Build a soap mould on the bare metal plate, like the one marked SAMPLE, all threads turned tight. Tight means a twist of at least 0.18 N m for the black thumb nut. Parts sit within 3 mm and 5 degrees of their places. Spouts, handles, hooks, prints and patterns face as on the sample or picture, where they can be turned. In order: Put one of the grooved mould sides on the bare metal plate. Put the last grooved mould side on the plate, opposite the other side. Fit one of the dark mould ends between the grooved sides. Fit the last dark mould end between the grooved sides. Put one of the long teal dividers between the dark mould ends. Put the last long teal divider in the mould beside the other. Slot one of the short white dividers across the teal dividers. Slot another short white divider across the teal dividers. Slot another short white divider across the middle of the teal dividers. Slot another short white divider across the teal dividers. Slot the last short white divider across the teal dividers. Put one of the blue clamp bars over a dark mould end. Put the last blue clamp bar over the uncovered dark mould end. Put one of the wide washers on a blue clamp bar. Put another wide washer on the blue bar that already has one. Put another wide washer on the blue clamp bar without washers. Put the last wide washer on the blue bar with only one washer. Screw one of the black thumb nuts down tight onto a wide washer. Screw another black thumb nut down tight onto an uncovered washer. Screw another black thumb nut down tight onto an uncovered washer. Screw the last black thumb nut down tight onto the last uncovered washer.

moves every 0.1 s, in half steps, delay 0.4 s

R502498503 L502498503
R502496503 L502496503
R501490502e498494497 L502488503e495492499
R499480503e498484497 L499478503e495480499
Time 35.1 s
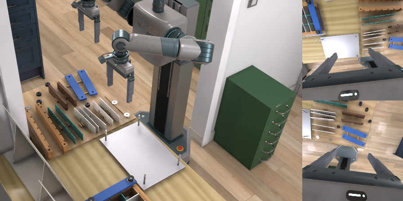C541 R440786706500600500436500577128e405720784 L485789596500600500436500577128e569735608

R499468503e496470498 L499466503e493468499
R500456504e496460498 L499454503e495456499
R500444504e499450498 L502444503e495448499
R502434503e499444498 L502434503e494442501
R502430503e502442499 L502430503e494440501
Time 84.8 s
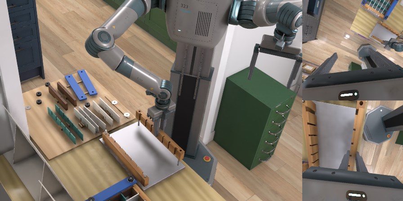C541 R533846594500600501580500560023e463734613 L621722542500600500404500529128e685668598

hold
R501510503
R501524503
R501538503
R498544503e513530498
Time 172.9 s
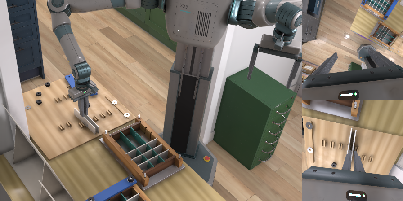C541 R441849624501600500424500435010e409737690 L621722542500600500404500529128e684668598

R502512501e503498483
R502526501e505506480
R502540501
R502546501
R501544503
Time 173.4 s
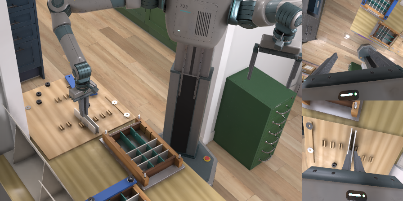C541 R441849624501600500424500435010e409737690 L621722542500600500404500529128e684668598

R501534503
R501522503
hold
hold
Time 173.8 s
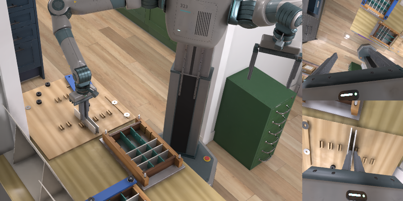C541 R441854624501600500424500435010e410739687 L621722542500600500404500529128e685668598

hold
R502498501500500500490
hold
hold
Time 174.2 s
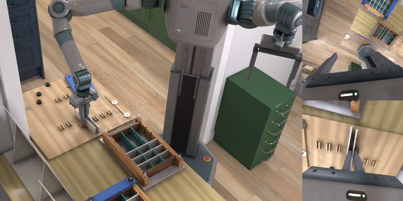C541 R441859624501600500424500435010e411741686 L621722542500600500404500529128e685668598

R501498503
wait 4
R502480501
R502460501
R503422499
